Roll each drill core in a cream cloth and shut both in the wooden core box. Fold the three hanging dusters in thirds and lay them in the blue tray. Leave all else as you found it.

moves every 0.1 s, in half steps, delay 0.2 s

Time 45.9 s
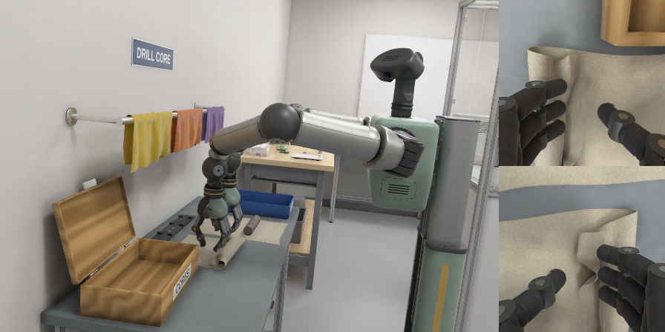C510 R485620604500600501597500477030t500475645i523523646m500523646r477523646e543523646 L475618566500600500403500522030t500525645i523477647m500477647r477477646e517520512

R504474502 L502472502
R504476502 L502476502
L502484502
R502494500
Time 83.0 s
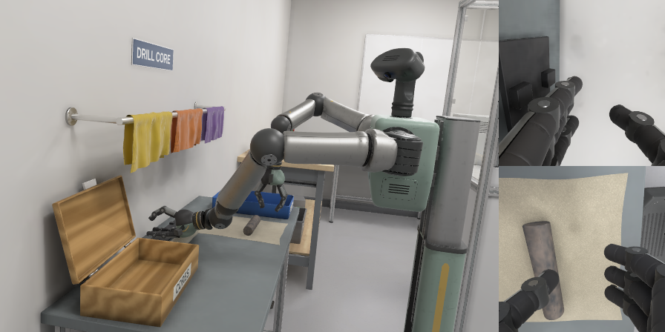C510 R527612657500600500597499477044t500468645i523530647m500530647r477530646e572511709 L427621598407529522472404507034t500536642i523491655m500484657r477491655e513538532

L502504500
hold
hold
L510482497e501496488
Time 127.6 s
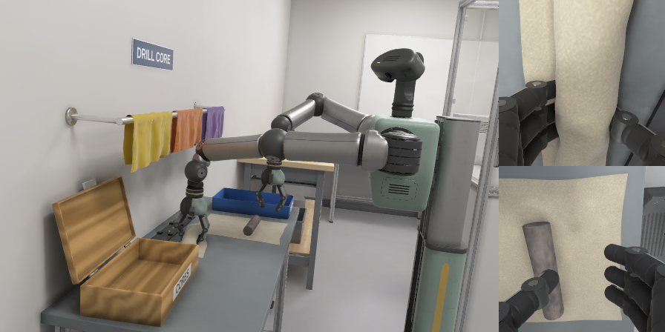C510 R528612657500600500597500477044t500468645i523530647m500530647r477530646e572512709 L457629606498600500400498503032t500528645i523478646m500478646r477478646e521540569

hold
hold
hold
hold
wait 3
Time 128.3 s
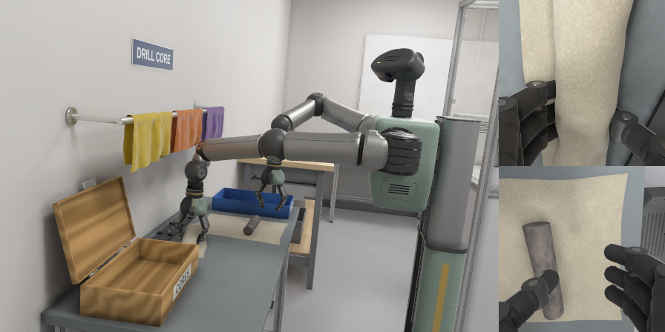C510 R528612657500600500597500477044t500468645i523530647m500530647r477530646e572512709 L457629606498600500400498503032t500528645i523478646m500478646r477478646e521540569

hold
hold
hold
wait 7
L510492493500500508500
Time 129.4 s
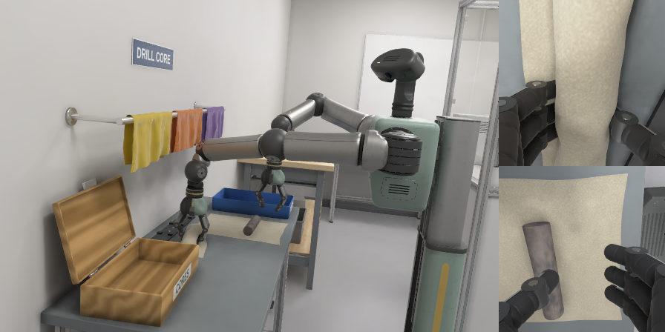C510 R528612657500600500597500477044t500468645i523530647m500530647r477530646e572512709 L457629606498600500400499503032t500528645i523478646m500478646r477478646e521540569

L514480493499500516500e469464412
L510464493503500522500
L515450491503500520500
L517442489503502520500
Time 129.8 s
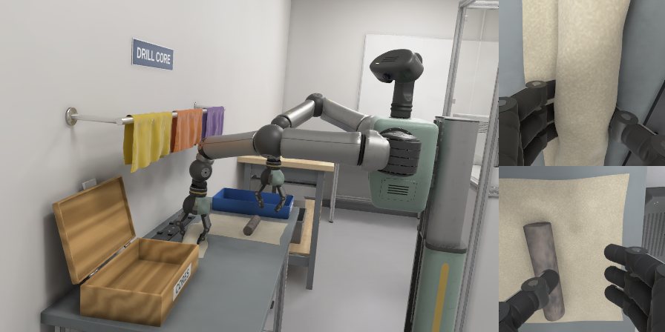C510 R527612657501600500597499477044t500468645i523530647m500530647r477530646e572512709 L458628605491600499400491504033t500528645i523478647m500477647r477477647e517537559

L517446487501502520500
L515448485501502520500
L511446485503502520500
L513444485503502520500
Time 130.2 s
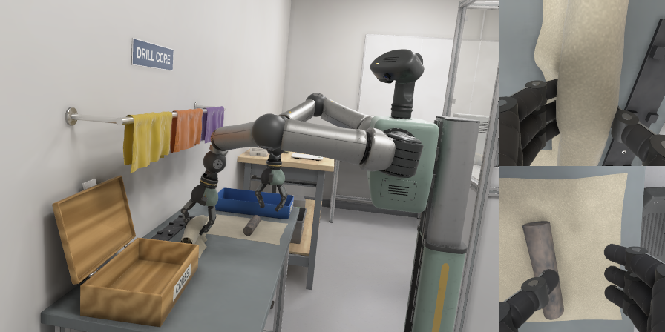C510 R527611657500600500597499477044t500468645i523530647m500530647r477530646e572512709 L460617603476597500403476504035t500529645i523477647m500476647r477475648e514528543

L513446483501502522500
L511446481501504522500
L508450474501504520500
L500460462501502516500
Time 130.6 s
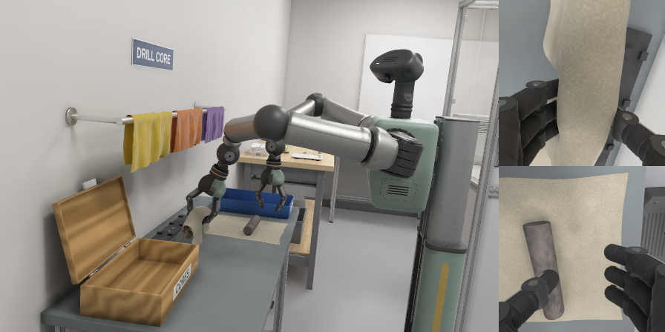C510 R527612657501600500597499477044t500468645i523530647m500530647r477530646e572512709 L462606599461592502408461506035t500529645i523478647m500476647r477474648e514522533

L491470449
L482480437500502504500
L478484431500504504500e512492439
L477486426500504504500
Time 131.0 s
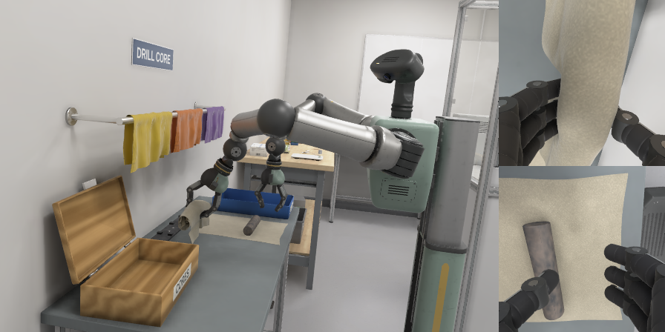C510 R527612657501600500597499477044t500468645i523530647m500530647r477530646e572512709 L461599591452588504412452507035t500529645i523478647m500476648r477473648e516518522

L477486424500502504500
L477488424500502504500
L477486426
L477486426502504504500
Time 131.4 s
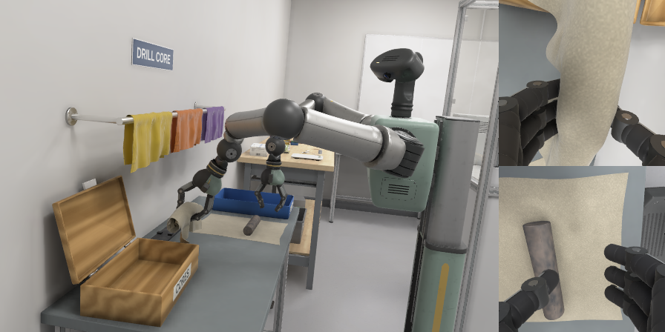C510 R527612657501600500597499477044t500468645i523530647m500530647r477530646e572511709 L455597575450586505414450509035t500529645i523479647m500476648r477473648e519517508

L477486424
L475488424500502502500
L473490424
L473496424500502500500
